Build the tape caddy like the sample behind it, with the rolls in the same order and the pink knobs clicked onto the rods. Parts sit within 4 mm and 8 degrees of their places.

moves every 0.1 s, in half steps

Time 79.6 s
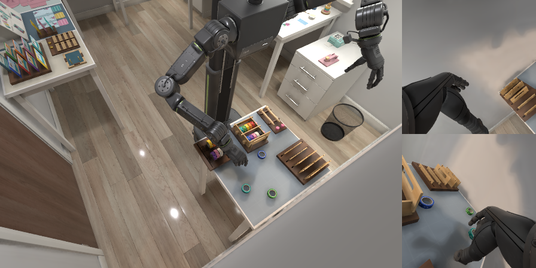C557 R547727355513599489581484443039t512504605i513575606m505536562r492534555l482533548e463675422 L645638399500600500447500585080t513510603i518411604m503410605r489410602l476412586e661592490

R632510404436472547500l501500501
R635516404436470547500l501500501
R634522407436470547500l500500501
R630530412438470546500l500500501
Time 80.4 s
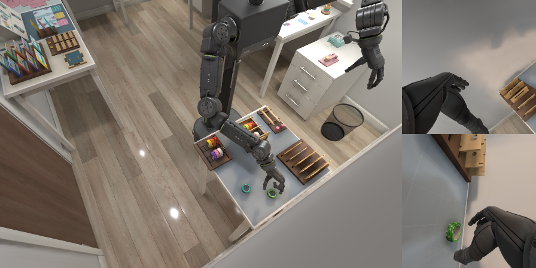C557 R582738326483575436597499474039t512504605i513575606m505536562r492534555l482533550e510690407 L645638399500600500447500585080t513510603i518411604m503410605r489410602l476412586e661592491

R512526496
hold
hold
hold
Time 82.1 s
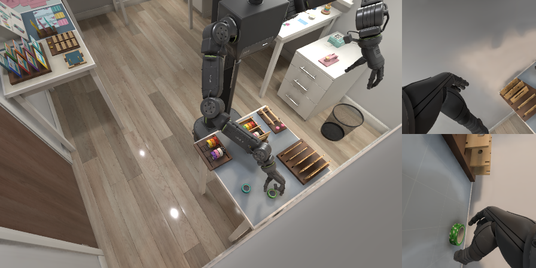C557 R583740326483574435597500475039t512504605i513575606m505536562r492534555l482533550e513690408 L645638399500600500447500585080t513510603i518411604m503410605r489410602l476412586e661592491

Re516518517
Re521524523
hold
hold
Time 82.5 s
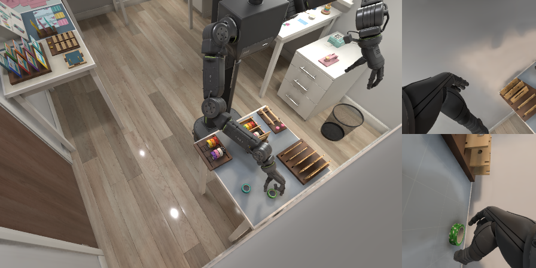C557 R583740326483575435597500475039t512504605i513575606m505536562r492534555l482533550e515693410 L645638399500600500447500585080t513510603i518411604m503410605r489410602l476412586e661592491

hold
hold
R499514503t500502500i500498500
R499526503t500508500i500492500
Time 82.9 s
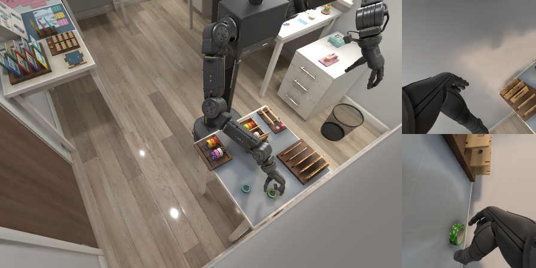C557 R583741326483574435597500475038t512504605i513574606m505536562r492534555l482533550e516694411 L645638399500600500447500585080t513510603i518411604m503410605r489410602l476412586e661592491

R499526503t500511500i500489500
R499514503t500510500i500489500
Rt500501500i500498500
Rt501505499i501494499m500500499r500500499l500500499
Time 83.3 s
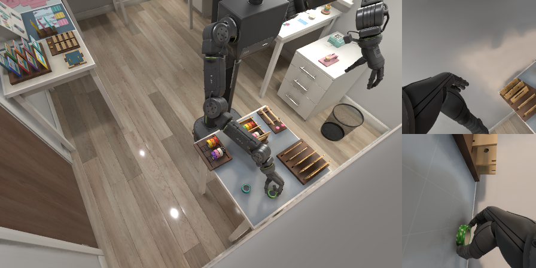C557 R583744326483574435597500475025t512513605i513565606m505536562r492534555l482533550e517694411 L645638399500600500447500585080t513510603i518411604m503410605r489410602l476412586e661592491

Rt501512498i501488498m500500497r500500497l501500498
R499494503t501514497i501486497
R496476505t501513498m500500497l501500498
R489452508t501516497i502484496m500500497r500500498l501500498
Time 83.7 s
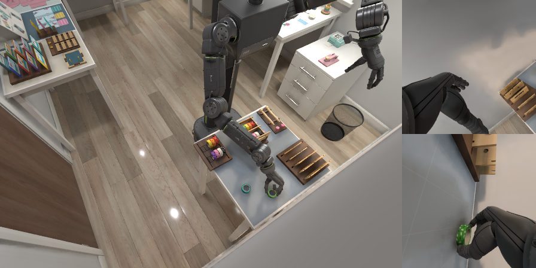C557 R582743326483574435597500475023t512514604i512563605m505537559r492534553l483533548e517694411 L645638399500600500447500585080t513510603i518411604m503410605r489410602l476412586e661592491

R467428527i502484497r500500498
R438414546i502485497m500500497r500500498l500500498e409504516
R412414564508504494500e384500525
R396420573519508485500m500500498r500500498l500500498e373490528
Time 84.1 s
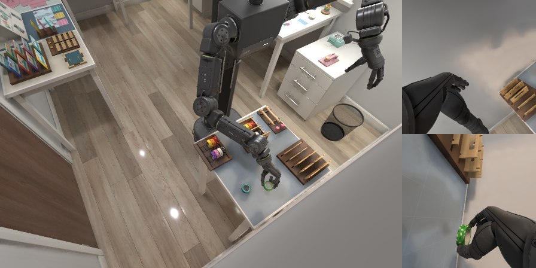C557 R574731332483575436597499474023t512514604i513563605m505537556r492534550l482533545e503694414 L645638399500600500447500585080t513510603i518411604m503410605r489410602l476412586e661592491

R390430574534512475500e371476529
R390440574548516466500m500501498r500501498l500501499
R394450569556520460500
R398460567559522458500
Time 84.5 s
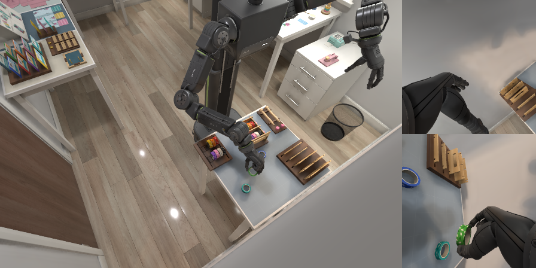C557 R556721345494590456593489465023t512514604i513563605m505537553r492534548l482534544e481690419 L645638399500600500447500585080t513510603i518411604m503410605r489410602l476412586e661592491

R402466563558522456500
R404472562560522455500r500501499l500501499
R407476560560522455500
R410482556560524455500e439476559
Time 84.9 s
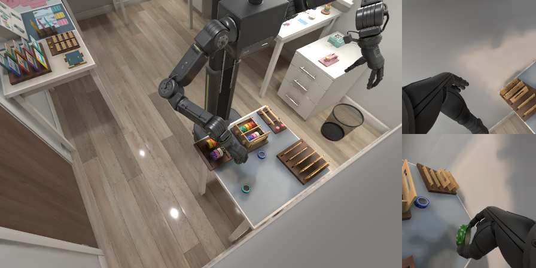C557 R541716356515598488584481448023t512514604i513563605m505538553r492535548l482535543e465682427 L645638399500600500447500585080t513510603i518411604m503410605r489410602l476412586e661592490

R412488555560524455500e456494566
R411494554560524455500e471510569
R411498554560522455500
R412506553562522454500
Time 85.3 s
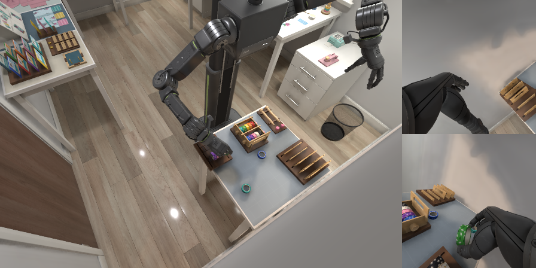C557 R527715366540590518570482431023t512514604i513563605m505538553r492535547l482535543e458682439 L645638399500600500447500585080t513510603i518411604m503410605r489410602l476412586e661592490

R413514554562522454500
R416524555560522455500
R416538555560522455500
R421554552556522457500e495508539
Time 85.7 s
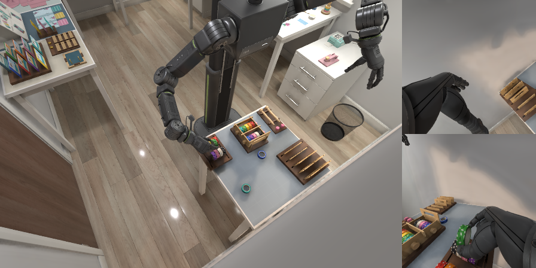C557 R514718375565566538557491418023t512514604i513563605m505538553r492535547l482535543e458686449 L645638399500600500447500585080t513510603i518411604m503410605r489410602l476412586e661592490

R436568545542516469500e490494519
R454578533e493492504
R474568520509504495500
R488552511
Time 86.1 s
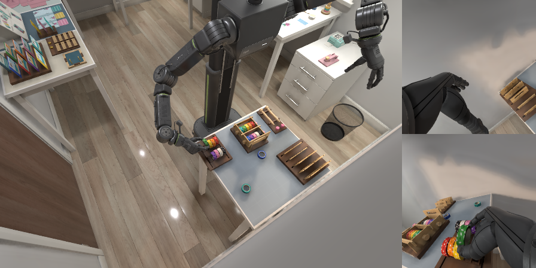C557 R505729382576548544551499414023t512514604i513563605m505538553r492535547l482535543e457686452 L645638399500600500447500585080t513510603i518411604m503410605r489410602l476412586e661592490

R497528506
hold
hold
hold
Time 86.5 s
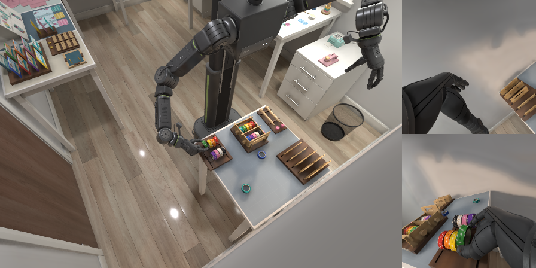C557 R505733382576548544550500414023t512514604i513563605m505538553r492535547l482535543e458687451 L645638399500600500447500585080t513510603i518411604m503410605r489410602l476412586e661592490

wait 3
R501498502
hold
hold
R505506504
R510514506
R510516506t502516497r499501499
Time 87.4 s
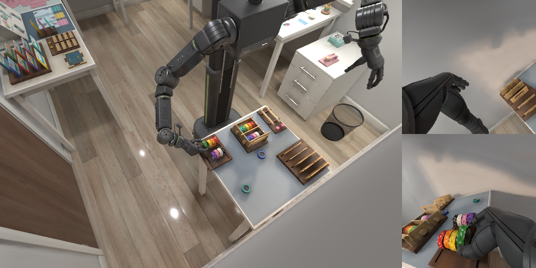C557 R505734382575549544550500414023t512514604i513563605m505538553r492535547l482535543e459688451 L645638399500600500447500585080t513510603i518411604m503410605r489410602l476412586e661592490

R506514503
R501508502500502500500
R496504500
R498502501495500512500
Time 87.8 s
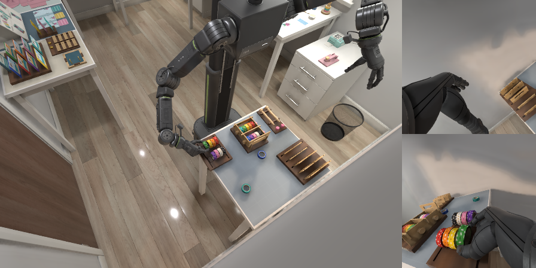C557 R506736382576548544550500413023t513514604i513563605m505538553r491536547l482535543e460689451 L645638399500600500447500585080t513510603i518411604m503410605r489410602l476412586e661592490

R505502504487500523500
R508502507482500530500
R509502509482500530500
R508500507486500521500
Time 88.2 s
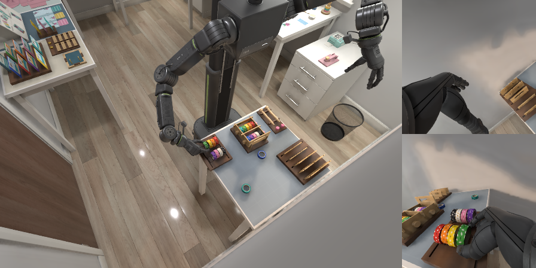C557 R506737383568562539550500413023t513514604i513563605m505538553r491536547l482535543e457686454 L645638399500600500447500585080t513510603i518411604m503410605r489410602l476412586e661592490

hold
hold
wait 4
R500500504
hold
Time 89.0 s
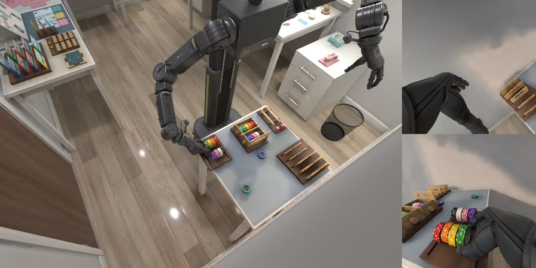C557 R507737383565566537550500413023t513514604i513563605m505538553r491536547l482535543e456685455 L645638399500600500447500585080t513510603i518411604m503410605r489410602l476412586e661592490

hold
hold
Rt501512498i501488498
Rt500504500i500496500
R501496502t500499500i500501500
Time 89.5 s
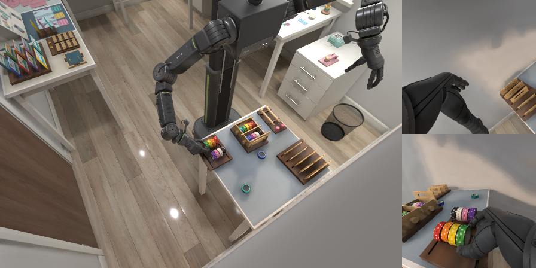C557 R507737383565566537550500413024t513514604i513563605m505538553r491536547l482535543e456685455 L645638399500600500447500585080t513510603i518411604m503410605r489410602l476412586e661592490

R501492502t500499500i500501500
R502478504t500498500i500502500
R503460501497500504500t500498500i500502500e480474501
R515446490489496513500t500495500i500505500m500500501r500499501l500500501
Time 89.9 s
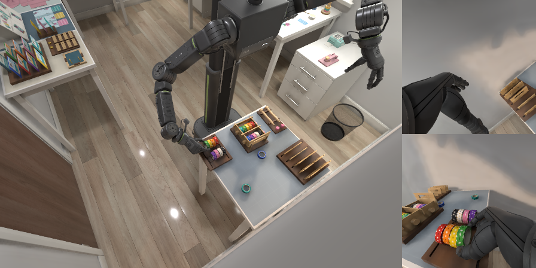C557 R507735383565567537550500413027t513512604i513566606m505538553r491536547l482535543e455684456 L645638399500600500447500585080t513510603i518411604m503410605r489410602l476412586e661592490

R530442475478492523500t500492500i500509500m500499505l501498502
R549450456464486535500m500499506r500499505l500499504
R564462442453482545500m500499506r500499504l500499503
R575476431447480550500t500499500m500500504
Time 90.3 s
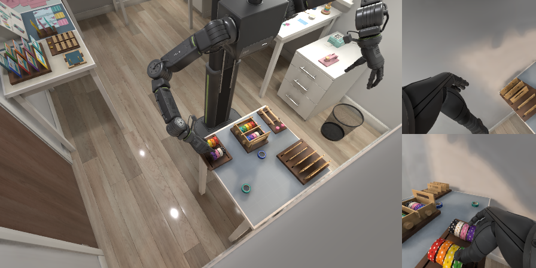C557 R513727376549583528556495418038t513504604i513574606m505536559r491534551l482533546e451677450 L645638399500600500447500585080t513510603i518411604m503410605r489410602l476412586e661592490

R580486429446480551500m500500503r500499503l501500501
R584492427446480551500l501500501
R584496427444480552500r500499502l500500501e540492404
R582502423444482552500r500500502l500500501e563534422
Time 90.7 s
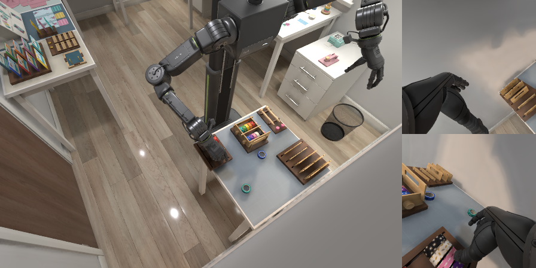C557 R526727363518598504568490428039t513504604i513575606m505536562r491533554l482533548e454670432 L645638399500600500447500585080t513510603i518411604m503410605r489410602l476412586e661592490

R584506420442482553500l500500501e585570438
R586512419442482553500l500500501e602584444
R589516420445480554500l500500501e614584450
R589524420445480554500
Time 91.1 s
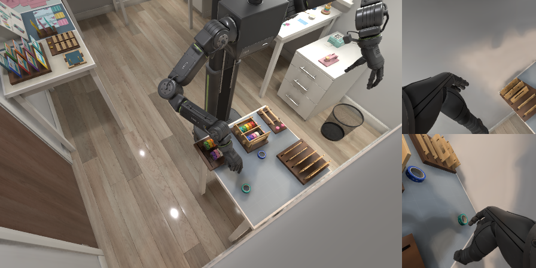C557 R538729348489596473579491439039t513504604i513575606m505536562r491533555l481533549e468682423 L645638399500600500447500585080t513510603i518411604m503410605r489410602l476412586e661592490

R588532422446480553500l501500501
R579542431452484546500
R567550442462486536500
R545548465475492522500
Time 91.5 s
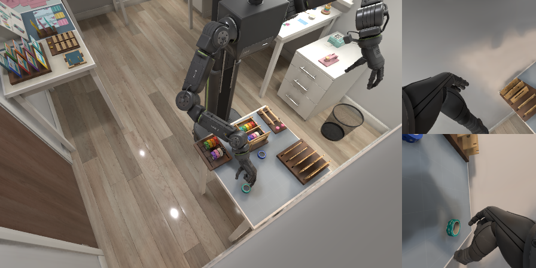C557 R551735334470579446586498449039t513504604i513575606m505536562r491534555l482533550e487692418 L645638399500600500447500585080t513510603i518411604m503410605r489410602l476412586e661592490

R525540483
R510526497
hold
hold
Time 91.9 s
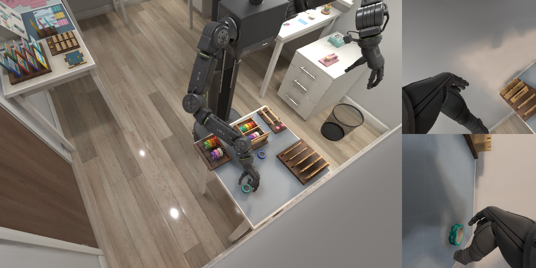C557 R554740332467574442587500450039t513504604i513575606m505536562r491534555l482533550e493695418 L645638399500600500447500585080t513510603i518411604m503410605r489410602l476412586e661592491

hold
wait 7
R498498501
hold
hold
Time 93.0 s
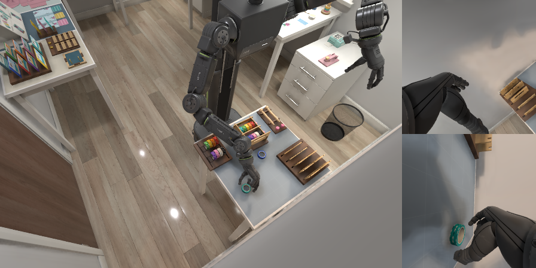C557 R554740332467574442587500450039t513504604i513575606m505536562r491534555l482533550e493695418 L645638399500600500447500585080t513510603i518411604m503410605r489410602l476412586e661592490

hold
R501514502t500502500i500498500
R499528503t500508500i500493500
R499528503t500512500i500489500
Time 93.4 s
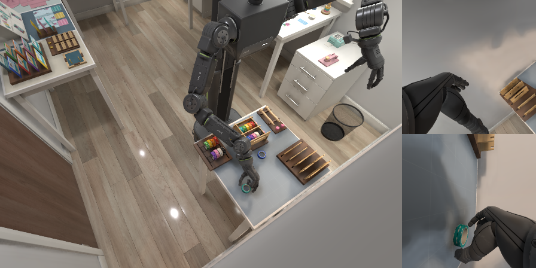C557 R554743332467574442587500450032t513509605i513570606m505536562r491534555l482533550e494695418 L645638399500600500447500585080t513510603i518411604m503410605r489410602l476412586e661592490

Rt500511500i500489500
Rt500502500i500498500
Rt501506499i501494499m500500499r500500499l500500499
Rt501512498i501488498m500500497r500500497l500500498
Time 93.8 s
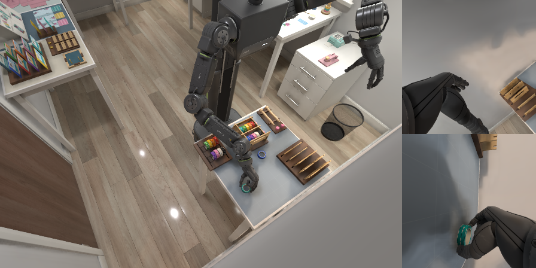C557 R553744332467574442587500450023t513514604i513565605m505536562r491534555l482533549e494696419 L645638399500600500447500585080t513510603i518411604m503410605r489410602l476412586e661592490

R499496503t501514498i501486498
R491480509t501515497i501484497m500500497l501500498
R477460521502500499500t501516497i502484497m500500497r500500498l501501498
R450444547506500495500r500500498
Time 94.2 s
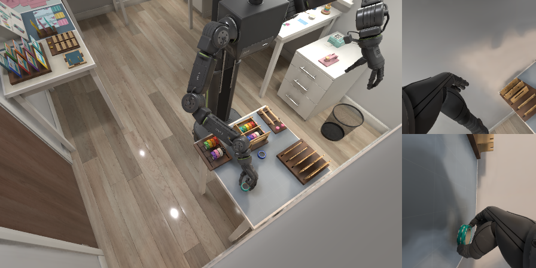C557 R551741333467575442587500450022t513515604i512564605m505536557r492534552l482534546e492695419 L645638399500600500447500585080t513510603i518411604m503410605r489410602l476412586e661592490

R424438567514504488500m500500497r500500498l500500498
R410440579527508474500
R409446577542512460500m500500498r500500498l500500498
R415454570553514450500
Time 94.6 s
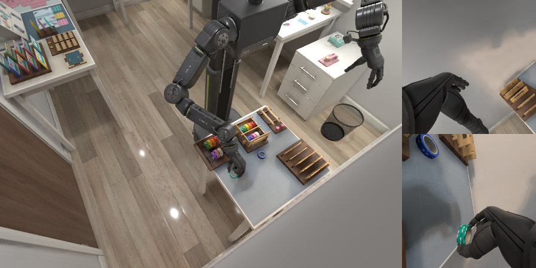C557 R537732346478588457584494446022t513515604i513564605m505536555r492533550l482534544e472686423 L645638399500600500447500585080t513510603i518411604m503410605r489410602l476412586e661592491

R422460563557516445500m500501498r500501498
R427464559559516444500
R429468558559516444500
R432472551557518445500e440364502
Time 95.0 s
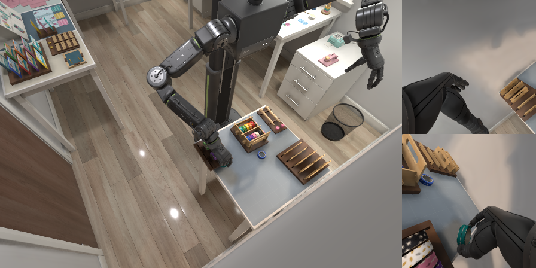C557 R525727357506599490576489436023t513515604i513564605m505537553r492534548l482534544e455666425 L645638399500600500447500585080t513510603i518411604m503410605r489410602l476412586e661592490

R435476548557520445500e459440530
R436480545554520444500
R434482546555518442500
R431486550555516442500
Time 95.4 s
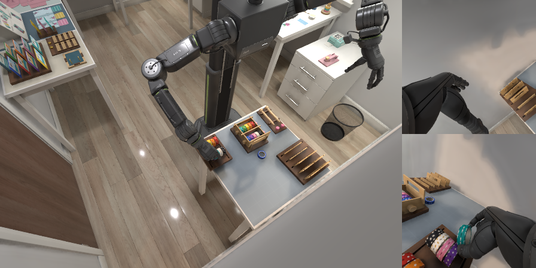C557 R516724366538591519564489424023t513515604i513564605m505537553r492534548l482534544e449662434 L645638399500600500447500585080t513510603i518411604m503410605r489410602l476412586e661592490

R432494551555516442500
R435504552556516443500
R438514550556516443500e514550536
R444530548549514452500
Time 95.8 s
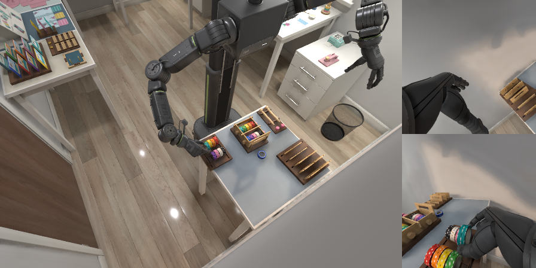C557 R506724375566564539554495416023t513515604i513564605m505537553r492534548l482534544e451673445 L645638399500600500447500585080t513510603i518411604m503410605r489410602l476412586e661592490

R450544542537510463500
R467550531522506477500
R484544517
R496528509505500497500
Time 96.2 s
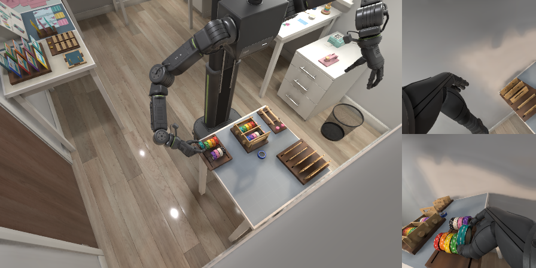C557 R501732379576548544551499414023t513515604i513564605m505537553r492534548l482534544e454680446 L645638399500600500447500585080t513510603i518411604m503410605r489410602l476412586e661592490

hold
hold
hold
R501498502
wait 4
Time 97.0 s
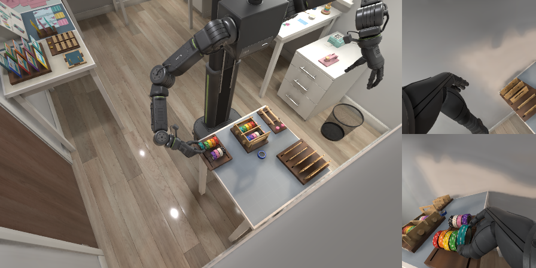C557 R501733380575548545551500414023t513515604i513564605m505537553r492534548l482534544e455681446 L645638399500600500447500585080t513510603i518411604m503410605r489410602l476412586e661592490

R505504506
R509512509500502500500
R509516509
R505514506
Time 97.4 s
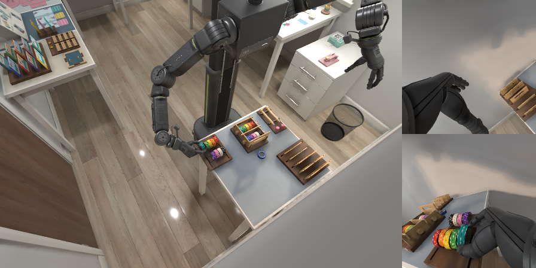C557 R502735380576548544550500414023t513515604i513564605m505537553r492534548l482534544e455682446 L645638399500600500447500585080t513510603i518411604m503410605r489410602l476412586e661592490

R501510502
R497504499498500501500
R498502501492500511500
R503500505485500524500
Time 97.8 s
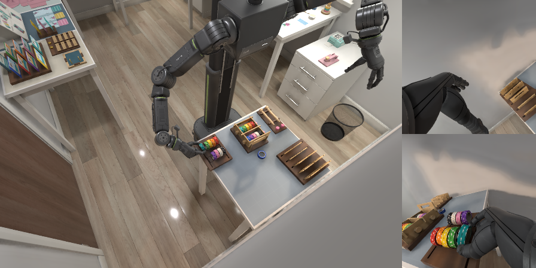C557 R502736380574551543550500414023t513515604i513564605m505537553r492534548l482534544e456682446 L645638399500600500447500585080t513510603i518411604m503410605r489410602l476412586e661592490

R508502507482500530500
R511502508482500530500e474468516
R508502507486500521500
R505500504
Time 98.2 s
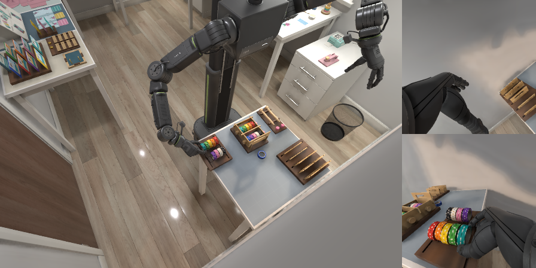C557 R503737381565566538550500414023t513515604i513564605m505537553r492534548l482534544e452678449 L645638399500600500447500585080t513510603i518411604m503410605r489410602l476412586e661592490

hold
hold
hold
Rt501508499i501492499
Rt501500500i500499500
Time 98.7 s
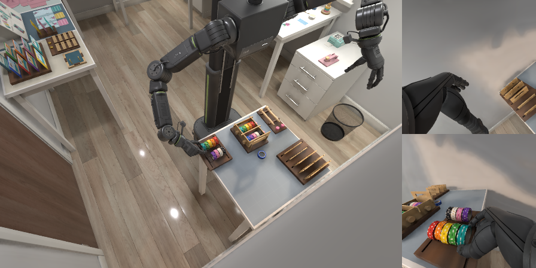C557 R503737381564567537550500414023t513515604i513564606m505537553r492534548l482534544e451677450 L645638399500600500447500585080t513510603i518411604m503410605r489410602l476412586e661592490

R501496502t500499500i500501500
R501492502t500499500i500501500
R501478502t499498500i500502500
R504460503t500497500i500503500
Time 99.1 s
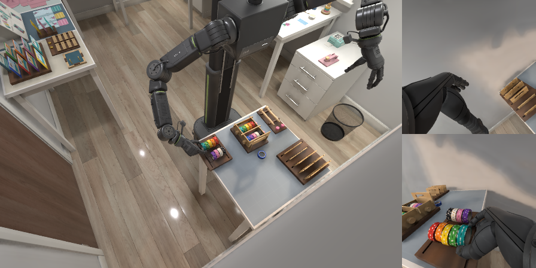C557 R503735381565567537550500413027t513512605i513567606m505537553r492534548l482534544e451677450 L645638399500600500447500585080t513510603i518411604m503410605r489410602l476412586e661592490

R526448502t500492500i500508500m500499503r500500502l500500501
R552448500t500492500i500508500m500500505r500501504l500498502
R588460497492490502500m500500505r500500504l500499504e498482470
R614476494482478505500m500500505e511492447
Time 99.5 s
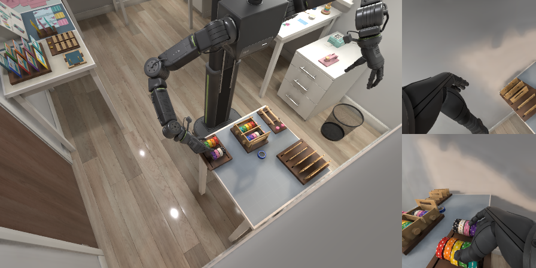C557 R512728380563568538553498415039t513504605i513575606m505537558r492534552l482532547e449673449 L645638399500600500447500585080t513510603i518411604m503410605r489410602l476412586e661592490

R622488492468462508500m500500504r500500502
R619496494458452511500m500500503r500500502l500500501
R608500495452446512500l500500501
R602504496450442513500m500500501r500500502l501500501
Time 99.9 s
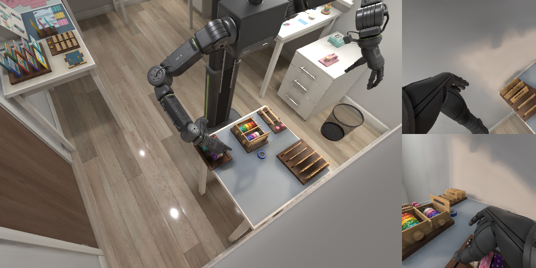C557 R532728379548580536574485434040t513504604i513575606m505537562r492534554l482533549e454674438 L645638399500600500447500585080t513510603i518411604m503410605r489410602l476412586e661592490

R596506497450442513500l501500501
R593506496450442513500l500500501
R591508497450442513500l500500501
R589508498450442513500
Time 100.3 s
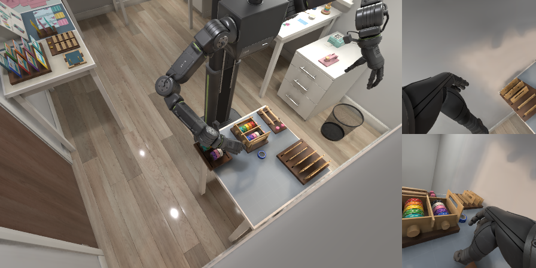C557 R547730377531592525592477469040t513504604i513575606m505537562r492534555l482533550e463680428 L645638399500600500447500585080t513510603i518411604m503410605r489410602l476412586e661592490

R588510499450442513500r500499500
R584510501450442513500
R582510502450442513500
R580512501450442513500
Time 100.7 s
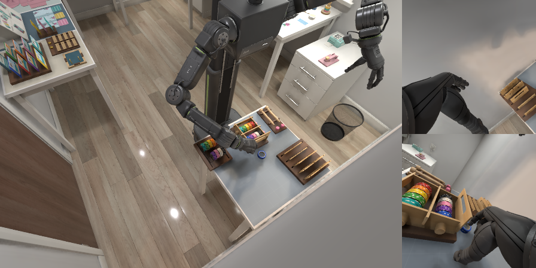C557 R561733377518598506598481509040t513504604i513575606m505537562r492533555l482533550e474685420 L645638399500600500447500585080t513510603i518411604m503410605r489410602l476412586e661592490

R580514501450442513500
R578516502452442512500
R575518501456448512500
R566520501464458510500
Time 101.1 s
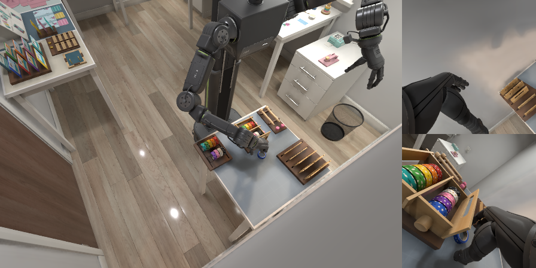C557 R573736375513598484590495543040t513504604i513575606m505537562r492533555l482533550e487688414 L645638399500600500447500585080t513510603i518411604m503410605r489410602l476412586e661592490

R548524502476474506500
R526524502
R510518502
hold
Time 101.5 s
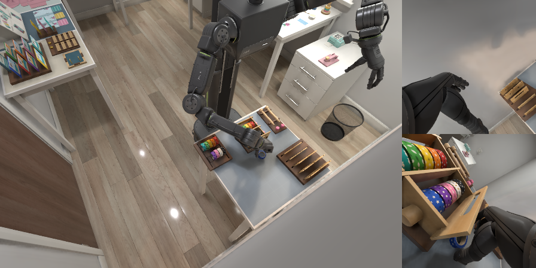C557 R578740375513597477586500551040t513504604i513575606m505537562r492533555l482533550e493690413 L645638399500600500447500585080t513510603i518411604m503410605r489410602l476412586e661592491

hold
hold
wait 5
R501514502t500505500i500496500
R500528500t500511500i500490500
